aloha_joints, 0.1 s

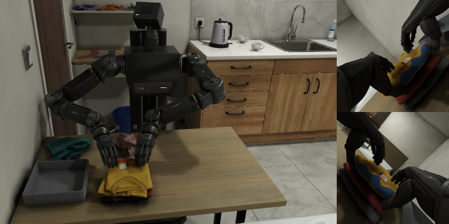R joints 39 58 -51 113 19 -38 50, 591 -208 829, 47 14 -87, 83 26 49, 54, tips 12 6 105, 18 72 105, 3 73 105, -11 73 102, -24 74 92. L joints 86 10 -109 93 10 -59 99, 595 -106 829, 46 -18 -87, -81 31 -50, 54, tips 12 -6 105, 18 -73 105, 3 -72 105, -11 -73 102, -23 -75 92. Torso joints 608. Base. Camera 1555 -172 1489, -89 16 -42, 16 99 2
[1.501, 0.180, -1.899, 1.629, 0.177, -1.033, 1.736, 0.66, 0.012, -0.006, 0.105, 0.018, -0.073, 0.105, 0.003, -0.072, 0.105, -0.011, -0.073, 0.102, -0.023, -0.075, 0.092, 0.677, 1.008, -0.891, 1.970, 0.331, -0.660, 0.878, 0.67, 0.012, 0.006, 0.105, 0.018, 0.072, 0.105, 0.003, 0.073, 0.105, -0.011, 0.073, 0.102, -0.024, 0.074, 0.092, 0.608, 0.000, 0.000, 0.000]

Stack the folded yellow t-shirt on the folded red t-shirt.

[1.500, 0.180, -1.899, 1.625, 0.176, -1.029, 1.736, 0.67, 0.012, -0.007, 0.105, 0.018, -0.072, 0.105, 0.003, -0.072, 0.105, -0.010, -0.073, 0.102, -0.023, -0.075, 0.092, 0.678, 1.006, -0.893, 1.966, 0.331, -0.659, 0.876, 0.67, 0.012, 0.006, 0.105, 0.018, 0.072, 0.105, 0.003, 0.073, 0.105, -0.011, 0.073, 0.102, -0.024, 0.074, 0.092, 0.608, -0.032, 0.004, 0.000]
